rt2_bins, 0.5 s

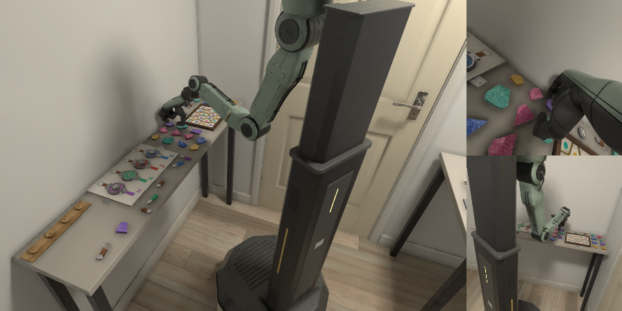R 638 180 37, 3 4 -100, 80 60 5, 22, tips 22 27 129, 23 85 130, 8 52 89, -13 48 79. Base. Camera -522 680 787, 64 -48 -60, -58 -81 3

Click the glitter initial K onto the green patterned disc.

0 163 84 126 127 128 22 205 128 128 128 128 128 128 128 128 128 128 128 128 128 128 128
